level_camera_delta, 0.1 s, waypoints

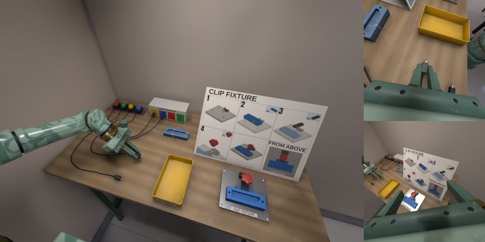R 382 221 163, -27 54 80, 92 -9 37, 110. L -193 531 366, 61 78 -16, -24 -1 -97, 15. Base. Head 16 43. Camera 580, 0 68 73, 100 0 0

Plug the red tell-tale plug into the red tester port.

R500500500 L520481528500468500485 B500500500 E498500
